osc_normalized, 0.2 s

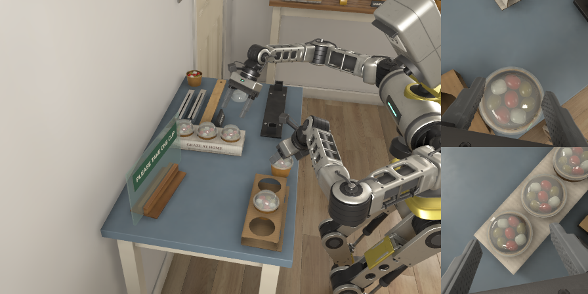R 567 -218 135, 39 38 -84, 71 -71 0, 78. L 408 -21 86, 32 -44 -84, -81 -58 0, 65. Base. Camera 599 1027 909, 1 -80 -60, -100 -2 2

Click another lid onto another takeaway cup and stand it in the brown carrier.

[0.000, 0.000, 0.000, 0.000, 0.000, 0.000, -0.42, 0.000, 0.001, 0.053, 0.000, 0.000, 0.000, -0.15, 0.000, 0.000, 0.000]
